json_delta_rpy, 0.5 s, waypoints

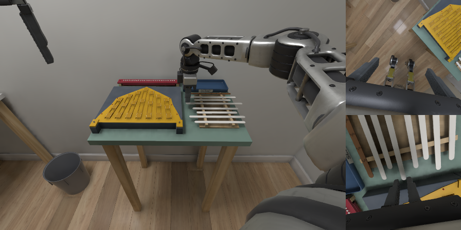R 535 -372 51, 0 0 -100, -85 53 0, 18. L 456 65 321, 0 0 -100, 0 -100 0, 110. Base. Head -31 41. Camera 112 -44 416, 64 -39 -66, -52 -85 0

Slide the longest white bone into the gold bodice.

{"right": {"position": {"x": 0.1, "y": 0.2, "z": -5.0}, "rotation": {"roll": 0.7, "pitch": 0.1, "yaw": 0.5}}, "left": {"position": {"x": 0.0, "y": 0.1, "z": 0.0}}}
